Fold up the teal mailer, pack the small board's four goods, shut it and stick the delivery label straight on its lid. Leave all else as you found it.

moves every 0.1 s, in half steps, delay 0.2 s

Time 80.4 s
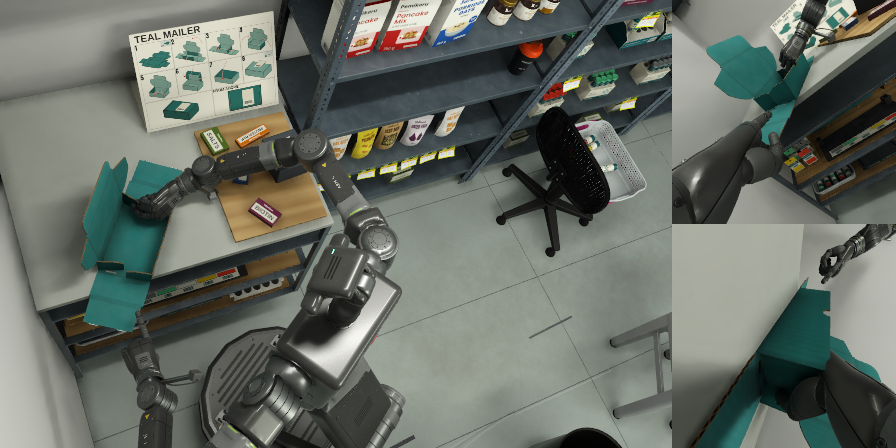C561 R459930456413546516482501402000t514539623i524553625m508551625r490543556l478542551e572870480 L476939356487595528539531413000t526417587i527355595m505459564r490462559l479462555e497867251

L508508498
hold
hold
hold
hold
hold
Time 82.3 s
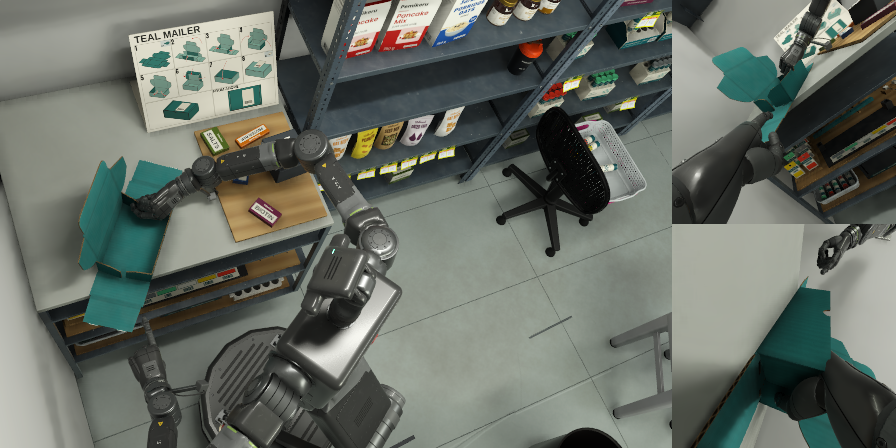C561 R459929456413546516482500402000t513537624i523553625m506551625r490543557l478542552e572871480 L479941354484593534537538415000t526417587i527357597m505459564r490462559l479462555e499867250

R494524501t502503499r500499502l501499502
R496524501r500499502l500499502
hold
Rr500500502
Rl501500501
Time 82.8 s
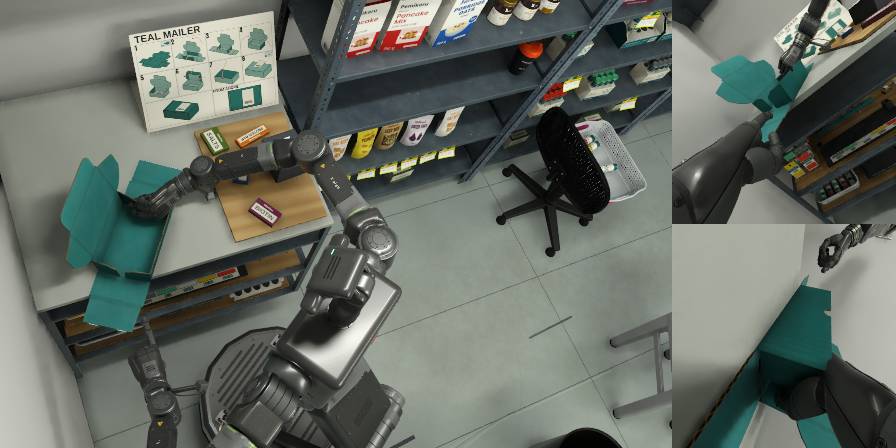C561 R458930456413546516482500402001t514536624i524553625m507551625r490541560l479540554e571871479 L479942355485593534537538415000t526417587i527357597m505459564r490462559l479462555e499867250

hold
Rt502506498i499498499m499497498
R500522502501498514500t502514496i499494498m499493497
R499520502502498516500t503522491i498491496m499490494r500500498l500501498
R499520502502498516500t504524490i498490496m499489494r500500497
R499522502502498516500m498489494
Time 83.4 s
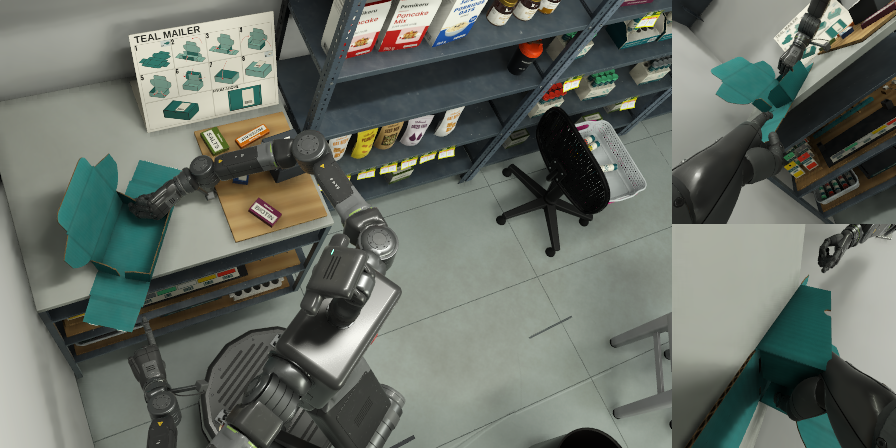C561 R458929456412545516482501402000t514537624i523552625m506551625r490541562l479540556e571871479 L479942355485593534537538415000t526417587i527357597m505459564r490462559l479462555e499867250

R500522500502498518500r500501497l500501498
R500522500
R500522500502498516500r500501498l500501498
hold
Rr499501498
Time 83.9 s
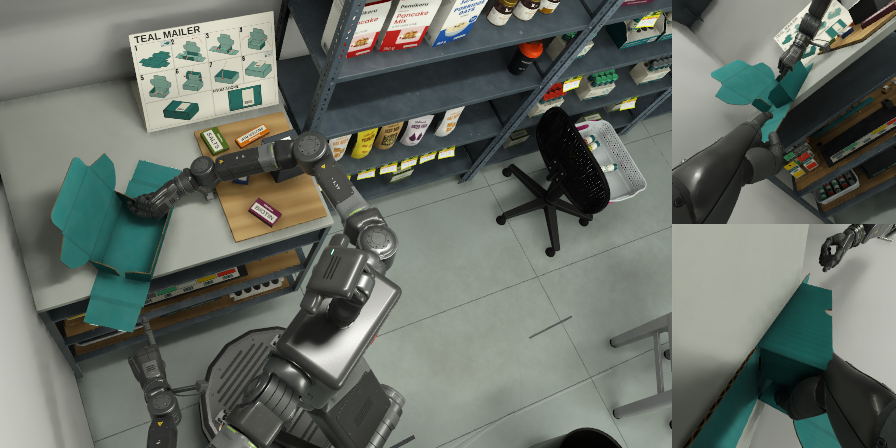C561 R457929456411543517482501402000t514538624i524551625m502550625r490542558l478541553e572872479 L479942354484593534537538415000t526417587i527357597m505459564r490462559l479462555e499867250

hold
hold
R500524500
R502526500500498508500
R504526499499498504500
R506526499498496500500
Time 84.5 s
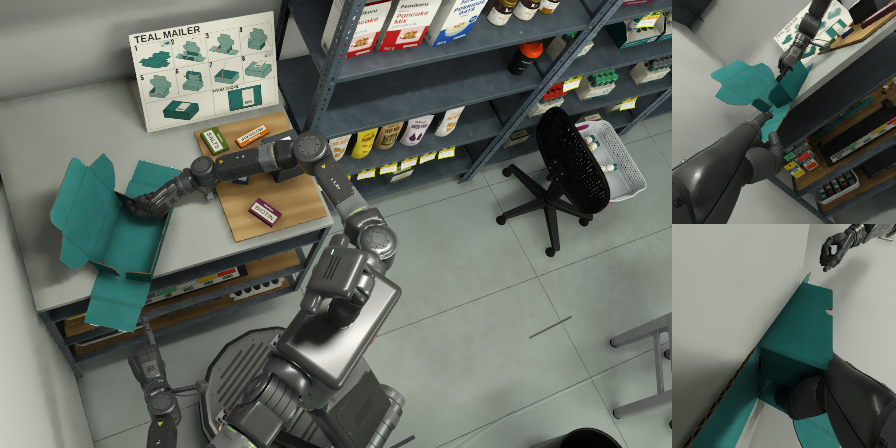C561 R457929456411542517481501402000t514538624i524551625m502550625r490543556l478542551e572872480 L479942354485593534537538415000t526417587i527357597m505459564r490462559l479462555e499867250

R504526499498496500500
R504524499498498499500
R504524501498500499500
R504522501498498500500
hold
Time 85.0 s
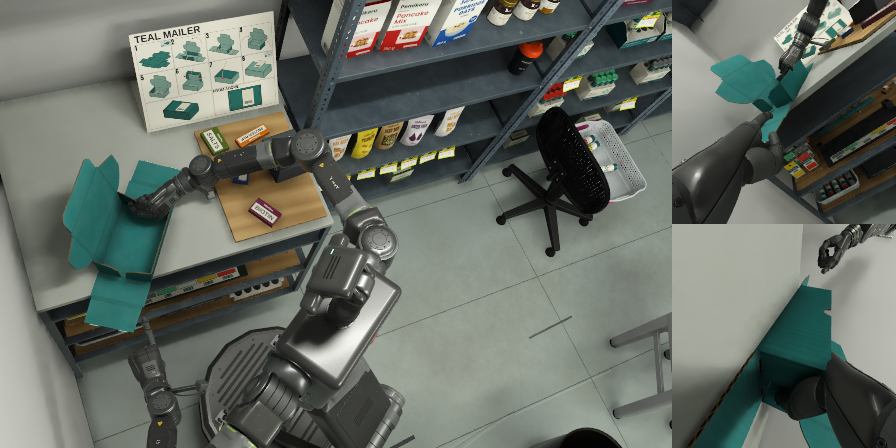C561 R458930456414549516482501402000t514538624i524552625m502550625r490543556l478542551e570868479 L479942355485593534537538415000t526417587i527357597m505459564r490462559l479462555e499867250

hold
R502520501
R502522501499500502500
R504526501500500498500
R504528501499498496500
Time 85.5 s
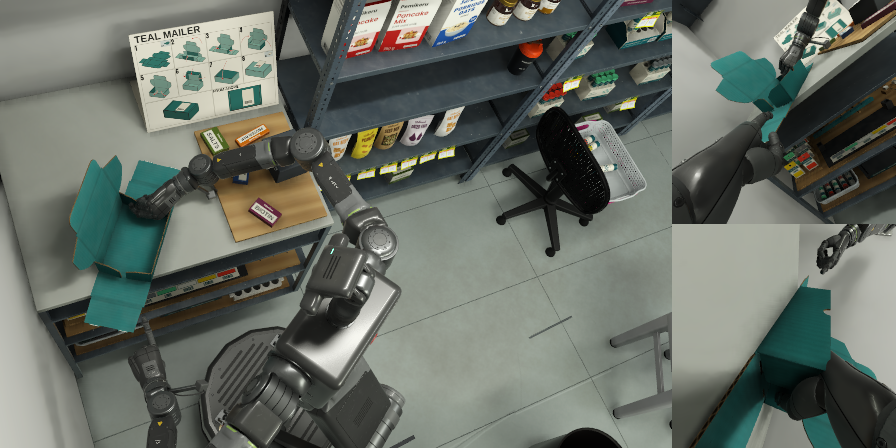C561 R459931456415551516482501402000t513538624i524552625m502550625r490543556l478542551e569867479 L479942355485593534537538415000t526417587i527357597m505459564r490462559l479462555e499867250

R504526501499498494500
hold
R502522501
hold
hold
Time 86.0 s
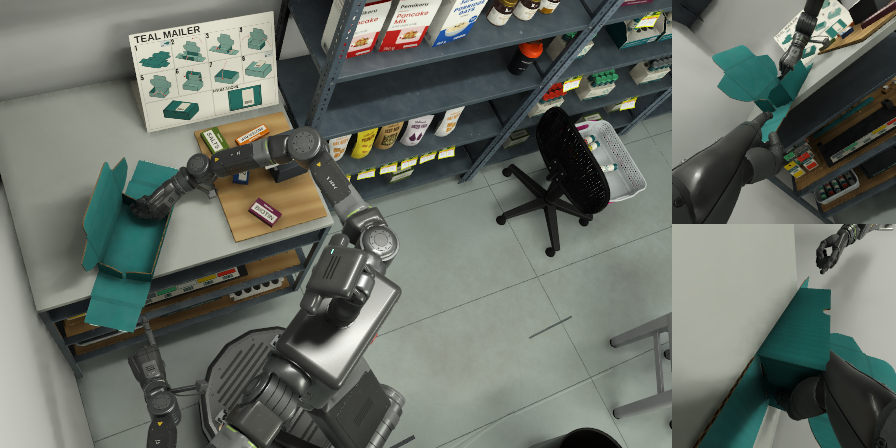C561 R459932456419557516482501402000t513539624i524552625m502550624r490543556l478542551e567864478 L479942355485593534537538415000t526417587i527357597m505459564r490462559l479462555e499867250

hold
R502522500
R500522500500498506500
R500524500500498508500
R500524502500498508500
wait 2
